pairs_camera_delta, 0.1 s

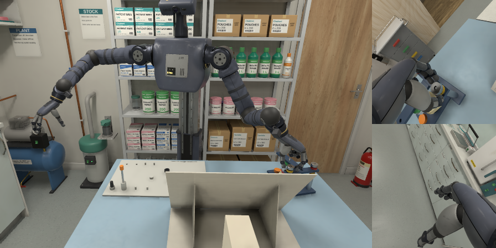R -680 19 1108, -1 93 36, -70 25 -67, 96, tips 15 -12 123, 21 106 124, 4 106 125, -13 107 122, -28 104 102. L 418 167 881, 0 93 37, -96 -11 25, 33, tips 15 -23 124, 24 -70 125, 7 -71 126, -10 -40 66, -21 -39 59. Base. Camera 615, 1 -93 -37

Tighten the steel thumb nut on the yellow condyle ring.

R: position x=+0 y=+0 z=+0 thumb thumb_x=+0 thumb_y=+0 thumb_z=+0 | L: position x=-1 y=+0 z=+0 rotation rx=+0.1 ry=+0.3 rz=+0.1 grip=-11 thumb thumb_x=+0 thumb_y=-8 thumb_z=+0 index index_x=+0 index_y=+8 index_z=+0 middle middle_x=+0 middle_y=+9 middle_z=+0 ring ring_x=+0 ring_y=+0 ring_z=+0 little little_x=+0 little_y=+0 little_z=+0 | base forward=+0 left=+0 turn_left=+0.0
